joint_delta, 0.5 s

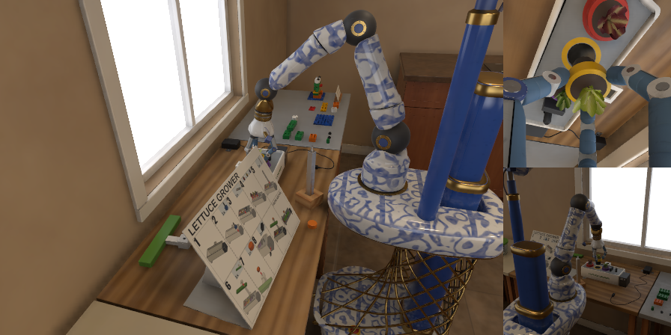R joints 25 19 28 115 -13 41 10, 494 -5 145, 14 0 -99, 99 1 14, 44, tips 0 -29 147, 27 15 146, -25 16 147. Torso joints 510. Base. Camera 166 1048 757, 27 -81 -52, -95 -30 -4

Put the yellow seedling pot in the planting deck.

R480536485537451425549485t500512496i487493495m515490494 B500500500
